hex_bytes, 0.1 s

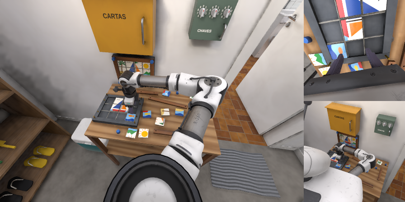R -119 572 439, 0 100 0, 7 0 100, 66. Base. Camera 629, 0 76 65, 100 0 0

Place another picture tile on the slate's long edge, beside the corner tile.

70C7D481D8057F57C9669800800800
